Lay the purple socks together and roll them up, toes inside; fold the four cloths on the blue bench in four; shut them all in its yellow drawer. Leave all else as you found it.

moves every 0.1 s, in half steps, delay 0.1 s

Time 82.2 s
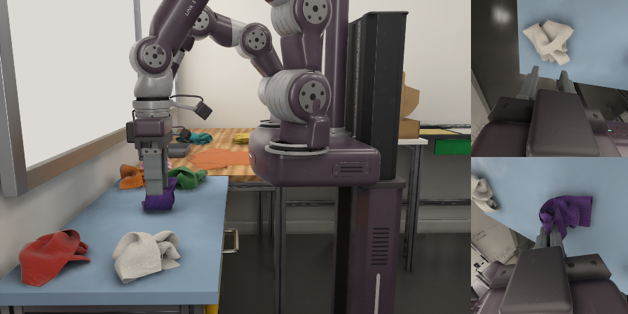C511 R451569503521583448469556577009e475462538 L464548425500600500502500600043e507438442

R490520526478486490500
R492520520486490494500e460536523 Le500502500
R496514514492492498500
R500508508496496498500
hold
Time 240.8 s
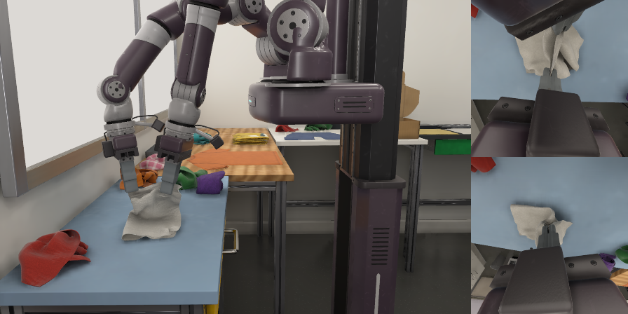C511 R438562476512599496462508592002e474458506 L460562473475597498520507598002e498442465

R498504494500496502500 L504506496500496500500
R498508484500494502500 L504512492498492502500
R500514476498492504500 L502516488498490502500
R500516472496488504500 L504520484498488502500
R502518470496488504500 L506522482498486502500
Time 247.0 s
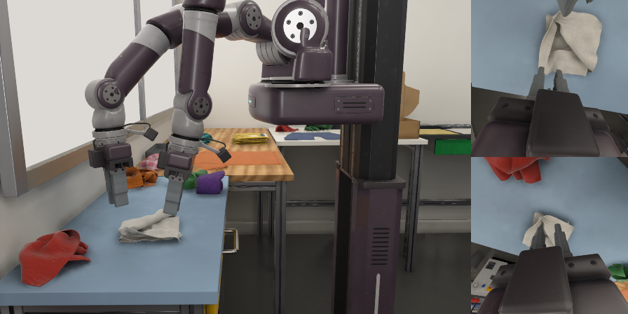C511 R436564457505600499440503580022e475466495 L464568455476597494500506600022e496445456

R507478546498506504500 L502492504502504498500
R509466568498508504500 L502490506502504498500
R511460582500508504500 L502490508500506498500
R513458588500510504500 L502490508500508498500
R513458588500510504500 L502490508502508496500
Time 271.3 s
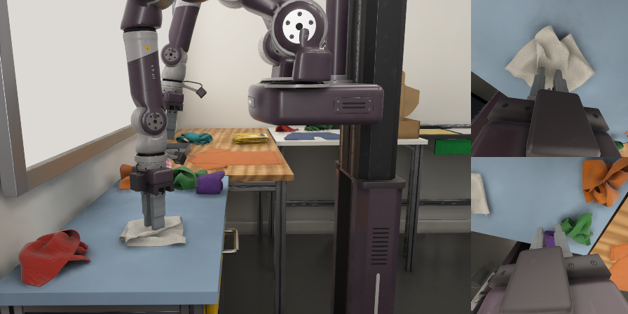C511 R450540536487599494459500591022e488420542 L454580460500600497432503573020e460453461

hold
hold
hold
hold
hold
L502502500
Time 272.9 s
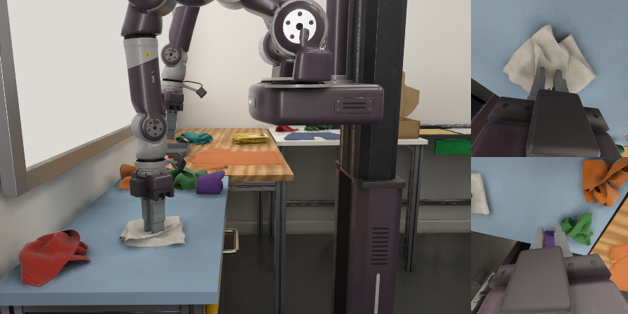C511 R451540536487599494459500591022e488420542 L454582461500600497432502573020e460455461

hold
L502500500500500500495
hold
L502502500500500500497
hold
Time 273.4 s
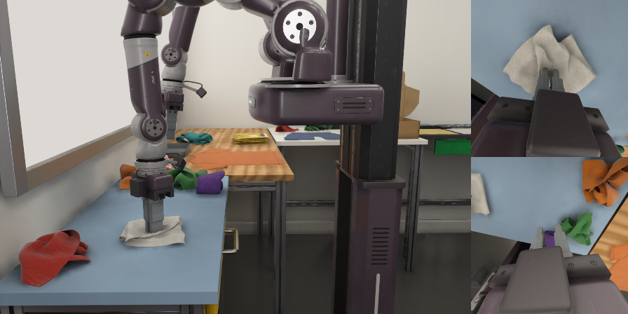C511 R451540536487599494459500591022e488420542 L454582461500600497431502573003e460455461

L502502500500500500497
hold
L502500498
hold
L500502500
L502502500500500500504
hold
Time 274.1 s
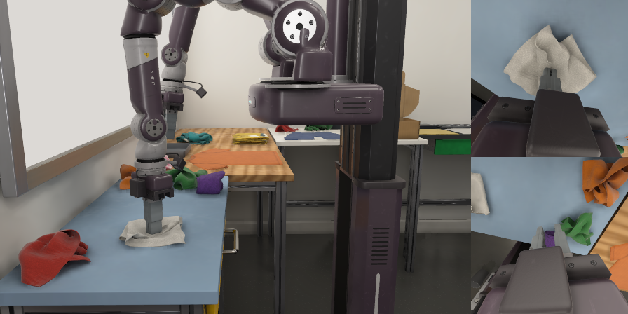C511 R451540536487599494459500591022e488420542 L454582461500600497432503573002e460455461

hold
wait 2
L504494498
L506486496
L506480494502500502500
L510476492
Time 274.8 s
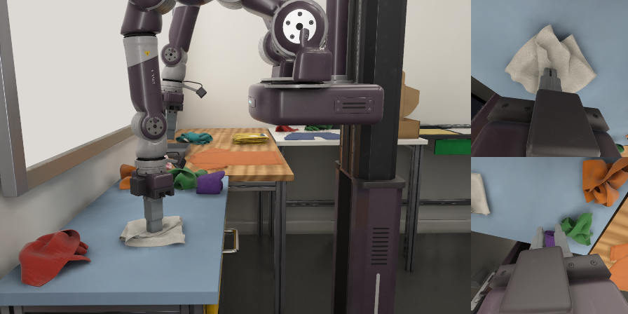C511 R450540536487599494459500591022e488420542 L454580460500600497432502573002e461453460

L510478492
L508484496
L504492498
hold
hold
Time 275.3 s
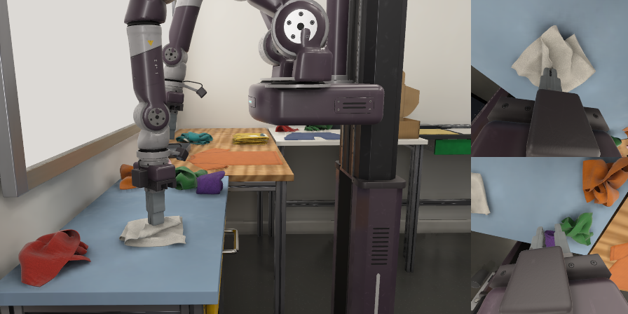C511 R451540536487599494459500591022e488420542 L455576459499600498432501573002e463450459

hold
L506498496
L512496490
L518496484
L520500480500502498500
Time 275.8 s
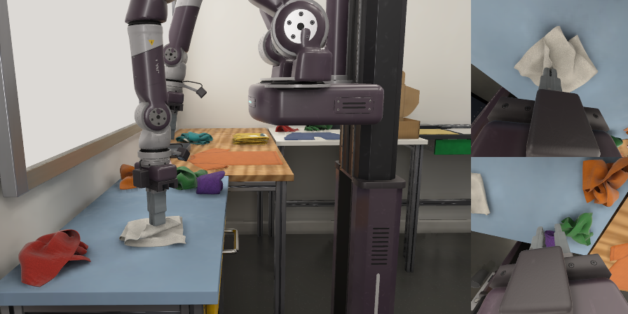C511 R451540536487599494459500591022e488420542 L457576457499600498432501573002e465449457

L520506480
L520512480500500500500
L518514482502498506500
L516514486504500508500
L516510490506500508500
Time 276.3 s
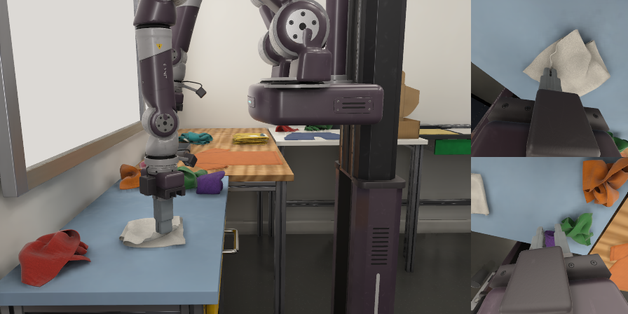C511 R450540536487599494459500591022e488420542 L461579451497600499432498573002e473453452

L512508494504500506500
L508504498502500504500
R500500500
hold
hold
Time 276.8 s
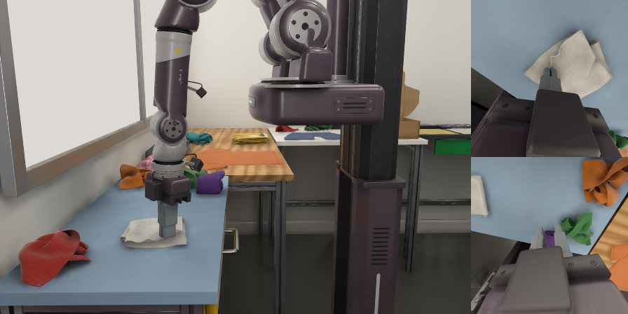C511 R450540535487599494459500591022e488421542 L463580451494600502432495573002e482455450

L504498500500500500528
hold
hold
hold
hold
hold
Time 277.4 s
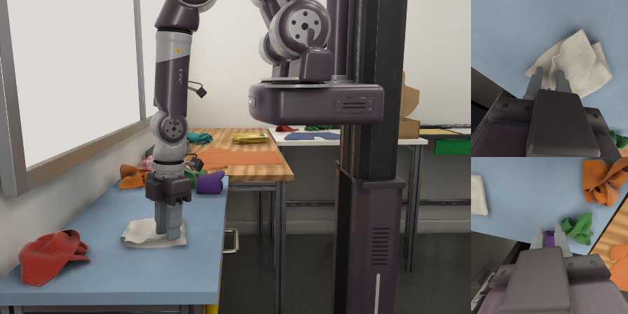C511 R451540535487599494459500591022e488421542 L463580451494600502432495573030e482455450

L502498498
L506488496
L510476492498504500500
L514466492494512498500
L514460496490522496500
L508466504492528498500
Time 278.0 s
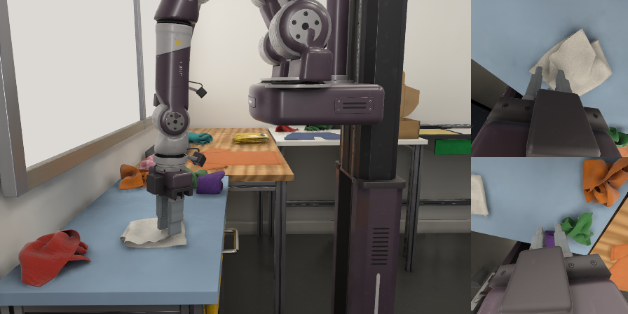C511 R451540535487599494459500591022e488421542 L464576449494600500435496576030e481450449

L500476512496530498500
L494482518498530500500
L494484518500530500500
L492482518500532500500
L490482518500532500500
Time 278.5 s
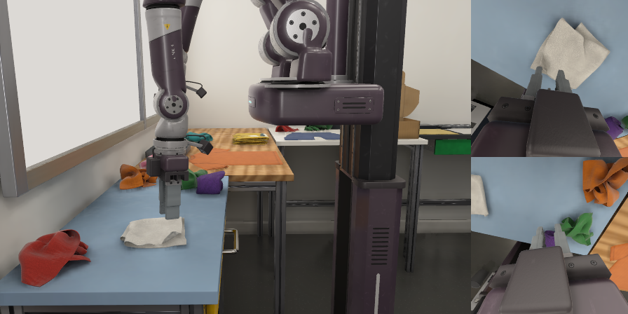C511 R451540535487599494459500591022e488421542 L464569453494600497461500592030e474442454

L490484518500530502500
L492484518500528502500
L494486514500524500500
L496490510500516500500
L498494504500508500500
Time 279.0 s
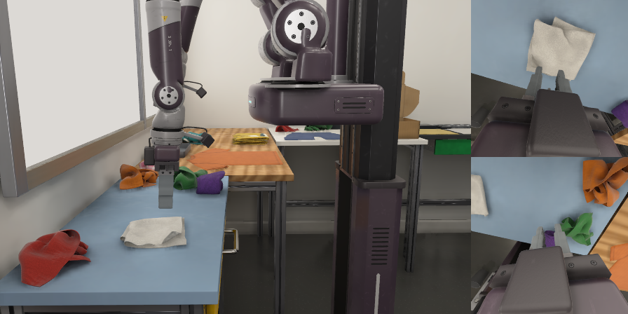C511 R451540535487599494459500591022e488421542 L461565457493600499486500599030e474438457

hold
hold
hold
L496510504502500498540
L488524508502502496500
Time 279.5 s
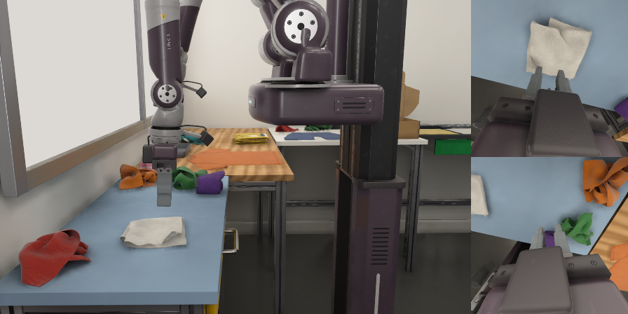C511 R451540535487599494459500591022e488421542 L460565458494600499488500599034e474439457

L482536512500502494500
L476544514500502494500
L478548512502504494500
L482548510502504496500
L490538506
